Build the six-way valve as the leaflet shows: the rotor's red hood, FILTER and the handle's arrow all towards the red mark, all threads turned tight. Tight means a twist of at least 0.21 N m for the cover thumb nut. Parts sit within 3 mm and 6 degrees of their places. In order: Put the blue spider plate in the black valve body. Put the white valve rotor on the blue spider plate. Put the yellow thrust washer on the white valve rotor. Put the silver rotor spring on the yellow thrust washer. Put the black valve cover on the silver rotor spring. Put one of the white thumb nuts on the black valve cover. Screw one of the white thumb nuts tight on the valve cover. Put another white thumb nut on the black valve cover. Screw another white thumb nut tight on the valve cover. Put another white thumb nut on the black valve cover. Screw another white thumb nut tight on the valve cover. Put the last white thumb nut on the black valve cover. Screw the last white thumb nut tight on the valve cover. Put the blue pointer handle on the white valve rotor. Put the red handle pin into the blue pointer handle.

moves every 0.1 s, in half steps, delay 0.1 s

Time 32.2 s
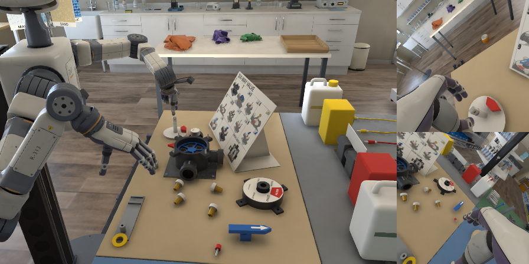C528 R457612414500600499598500519096t515488623i521606624m504606625r487607622l472604602e385625386 L473652585501600500501500400040t515481624i523426625m506425625r490460566l479461559e432587627

hold
L500502500
hold
hold
L500500500
L500504500
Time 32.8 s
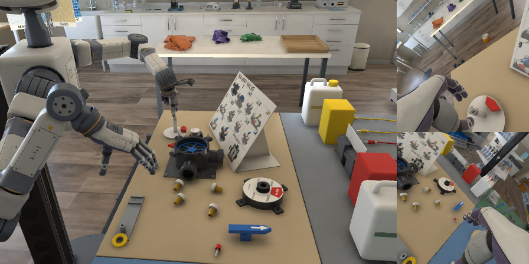C528 R458612414500600499598500519096t515488623i521606624m504606625r487607622l472604602e385625387 L474652585501600500501500400040t515481624i523426625m506425625r490460566l479461559e432587627

L500518500e501498498
L500536500e506496494
L500552500e508506491
L500560500e504522493
L500546500e504518493
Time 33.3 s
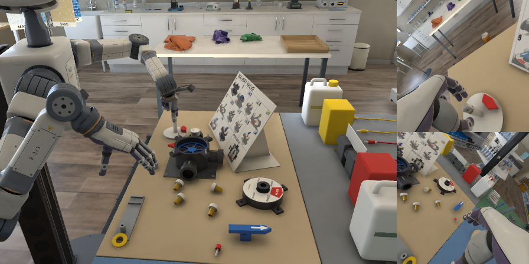C528 R458612414500600499598500519096t515488623i521606624m504606625r487607622l472604602e384625387 L474662585501600500501500400040t515481624i523426625m506425625r490460566l479461559e433589625

L500532500e503512495
L500514500e502506497
L500504500e496506502
Le500500500
Lt500495500i500505500m500505500
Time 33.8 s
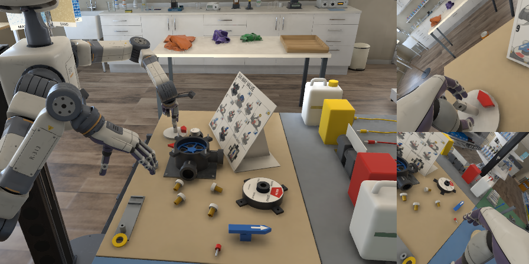C528 R457612414500600499598500519096t515488623i521606624m504606625r487607622l472604602e384625387 L473666585501600500501500400040t515481624i523426625m506425625r490460566l479461559e433591625

hold
Li500505500m500505500
Lt500496500i500505500m500505500
Li500505500m500505500
Lt500497500i500505500m500505500
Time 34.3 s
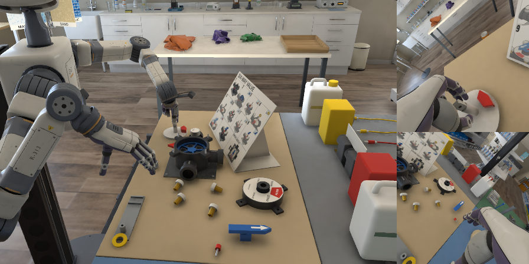C528 R457612414500600499598500519096t515488623i521606624m504606625r487607622l472604602e384625387 L474666585501600500501500400026t515475624i523434626m506433625r490460566l479461559e433591625

Lt500496500i500505500m500505500
Li500505500m500505500
Lt500496500i500506500m500505500
Lt500496500i500506500m500505500
Lt500496500i500504500m500505500
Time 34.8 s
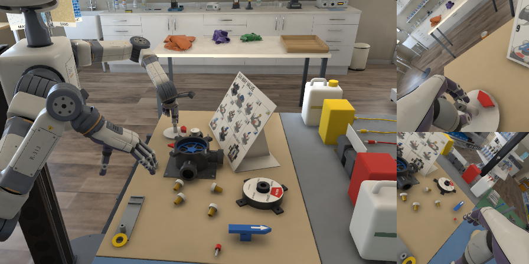C528 R458612414500600499598500519096t515488623i521606624m504606625r487607622l472604602e384625387 L474666585501600500501500400015t515471624i524441626m506440626r490460566l479461559e433591625

Lt500499499i500502499m500501499
Lt500491498i499505498m500503498r500500499l500499499
Lt501484495i498508497m499506496r500500497l500500498
Lt502479493i498510496m499509496l501500497
Lr500500497l501500497
Li498511496m500509496r500500497
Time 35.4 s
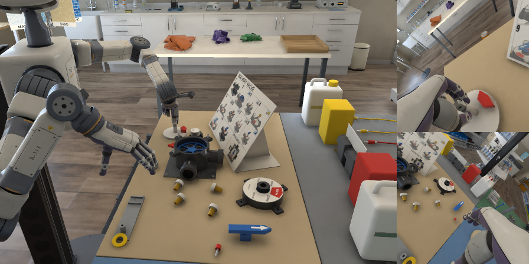C528 R458612414500600499598500519096t515488623i521606624m504606625r487607622l472604602e384625387 L474666585501600500501500400012t515469624i524442625m506442625r490460563l479461557e433591625

Lr500500497l500500498
Lr500500497l500500498
Lr500500497l500500498
L500492500
L500478500r500499498l500499498
L502460497500506500500
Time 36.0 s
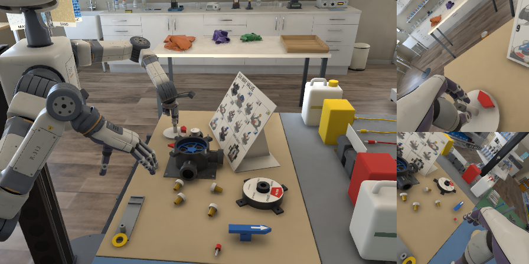C528 R458612414500600499598500519096t515488623i521606624m504606625r487607622l472604602e384625387 L474666585501600500501500400012t515468624i524442626m506442625r490460558l479461553e433590625

L503448490500516500500
L506442478500532500500r499499499l500499499
L510440467500552500500
L514438457499568502500
L517436452500576500500r500498499l500499499e494448506
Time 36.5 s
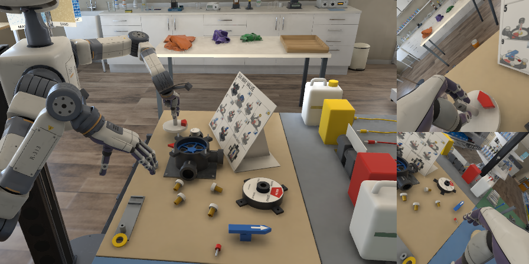C528 R458612414500600499598500519096t515488623i521606624m504606625r487607622l472604602e384625387 L475652580501600500473500404012t515468624i524442626m506442625r490459557l478459551e433581627

L516436449500580500500e489446510
L516438449500580500500e485450510
L515446451500578500500e480464518
L516456449500580500500e479472516
L516470449498580499500e479482516
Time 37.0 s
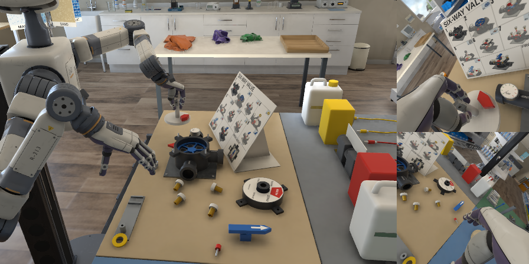C528 R458612414500600500598500519096t515488623i521606624m504606625r487607622l472604602e384625387 L479637567500600500417500444012t515468624i524442626m506442625r490457556l478458551e429570629

L516486449497580501500e481494517
L518492450497580501500e484498516
L518498450498580499500e487502513
L516500449498580499500e494504506
L516500449498580499500
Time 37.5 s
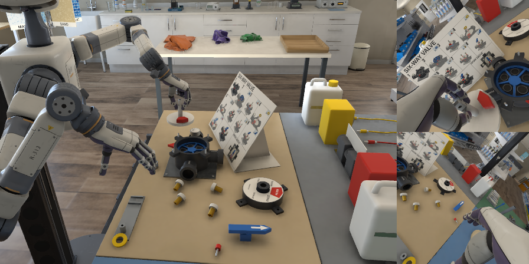C528 R458612414500600499598500519096t515488623i521606624m504606625r487607622l472604602e384625387 L484634554500600500401500512012t515468624i524442626m506442625r490457556l478458551e426569632

L516500449497578501500
L517500447497580501500
L519500448497580501500
L519500448498580499500
L519500448498578499500
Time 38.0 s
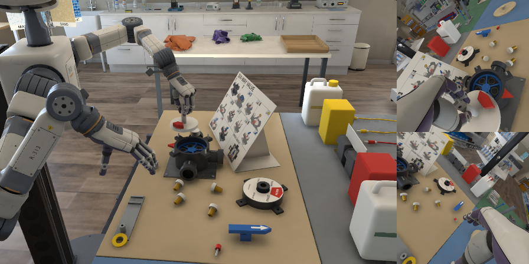C528 R457612414500600499598500519096t515488623i521606624m504606625r487607622l472604602e384625387 L488634541500600500432499574012t515468624i524442626m506442625r490457556l478458551e431571627

L517500447500580500500
L516500449499580502500
L516500449499580502500
Re501500498 L515500451498576499500e549536422
L512500456498568499500e545522420
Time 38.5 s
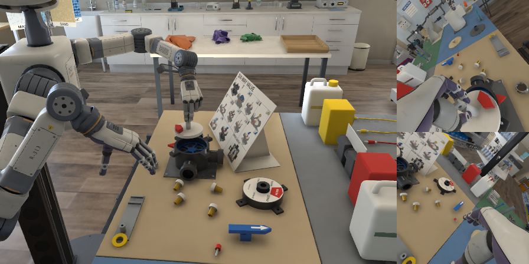C528 R458612414500600499598500519096t515488623i521606624m504606625r487607622l472604602e384625387 L492634528499600500496500600012t515468624i524442626m506442625r490457556l478458551e443582612

L510504467498552499500
L506514478500534500500
L503526490501518498500
L501534498
L501532503
